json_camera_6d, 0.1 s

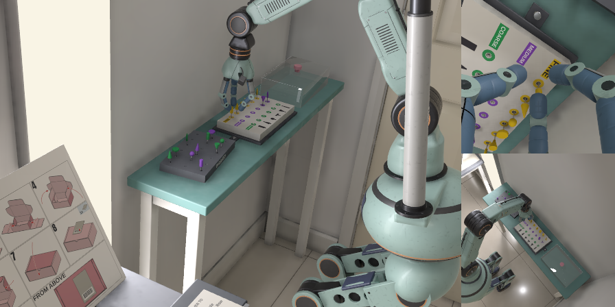R 12 -144 1863, -9 87 49, -91 -27 31, 25, tips 0 -21 147, 17 10 147, -17 10 147. Base. Camera 872, 9 -87 -49
{"arm": {"position": [0.012, -0.144, 1.863], "rotation": [-0.402, 0.419, -0.814, -0.911, -0.269, 0.312], "gripper": 0.025, "thumb": [0.000, -0.021, 0.147], "index": [0.017, 0.010, 0.147], "middle": [-0.017, 0.010, 0.147]}, "base": [0.000, 0.000, 0.000]}

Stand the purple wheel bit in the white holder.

{"arm": {"position": [-0.018, -0.121, 1.825], "rotation": [-0.378, 0.424, -0.823, -0.922, -0.256, 0.292], "gripper": 0.024, "thumb": [0.000, -0.020, 0.147], "index": [0.018, 0.010, 0.147], "middle": [-0.017, 0.010, 0.147]}, "base": [0.000, 0.000, 0.000]}
